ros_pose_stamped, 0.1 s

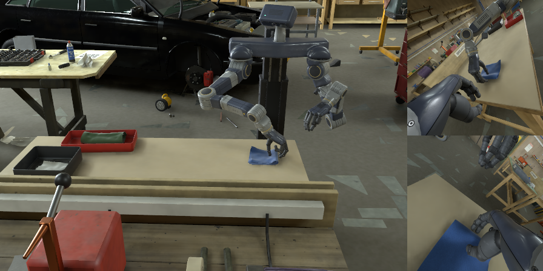R 499 -44 842, 0 -7 -100, 4 100 -7, 34, tips 15 22 125, 24 71 125, 6 71 126, -10 40 66, -21 39 60. L 403 128 938, 17 -21 -96, -60 76 -27, 14, tips 15 -32 124, 24 -61 125, 6 -61 125, -10 -40 66, -22 -39 60. Base. Camera 2217 -292 1744, -90 -5 -43, -5 100 -1
right_pose: {position: {x: 0.4993, y: -0.0444, z: 0.8418}, orientation: {x: -0.018, y: -0.999, z: 0.033, w: 0.000}}
right_gripper: {position: 0.0345}
right_thumb: {thumb_x: 0.0149, thumb_y: 0.0219, thumb_z: 0.1246}
right_index: {index_x: 0.0237, index_y: 0.0715, index_z: 0.1254}
right_middle: {middle_x: 0.0062, middle_y: 0.0714, middle_z: 0.1257}
right_ring: {ring_x: -0.0102, ring_y: 0.0403, ring_z: 0.0660}
right_little: {little_x: -0.0212, little_y: 0.0392, little_z: 0.0597}
left_pose: {position: {x: 0.4035, y: 0.1281, z: 0.9383}, orientation: {x: -0.324, y: 0.936, z: -0.130, w: 0.046}}
left_gripper: {position: 0.0140}
left_thumb: {thumb_x: 0.0148, thumb_y: -0.0320, thumb_z: 0.1239}
left_index: {index_x: 0.0240, index_y: -0.0608, index_z: 0.1248}
left_middle: {middle_x: 0.0059, middle_y: -0.0612, middle_z: 0.1252}
left_ring: {ring_x: -0.0096, ring_y: -0.0400, ring_z: 0.0664}
left_little: {little_x: -0.0216, little_y: -0.0388, little_z: 0.0598}
base: {forward: 0.0000, left: 0.0000, turn_left: 0.000}

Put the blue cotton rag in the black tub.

right_pose: {position: {x: 0.4995, y: -0.0437, z: 0.8392}, orientation: {x: -0.018, y: -0.999, z: 0.034, w: -0.001}}
right_thumb: {thumb_x: 0.0151, thumb_y: 0.0218, thumb_z: 0.1247}
right_index: {index_x: 0.0236, index_y: 0.0715, index_z: 0.1254}
right_middle: {middle_x: 0.0062, middle_y: 0.0715, middle_z: 0.1256}
right_ring: {ring_x: -0.0103, ring_y: 0.0403, ring_z: 0.0661}
right_little: {little_x: -0.0216, little_y: 0.0393, little_z: 0.0590}
left_pose: {position: {x: 0.4034, y: 0.1282, z: 0.9383}, orientation: {x: -0.324, y: 0.936, z: -0.130, w: 0.045}}
left_gripper: {position: 0.0142}
left_thumb: {thumb_x: 0.0149, thumb_y: -0.0318, thumb_z: 0.1239}
left_middle: {middle_x: 0.0059, middle_y: -0.0613, middle_z: 0.1251}
left_ring: {ring_x: -0.0096, ring_y: -0.0401, ring_z: 0.0664}
left_little: {little_x: -0.0214, little_y: -0.0387, little_z: 0.0598}
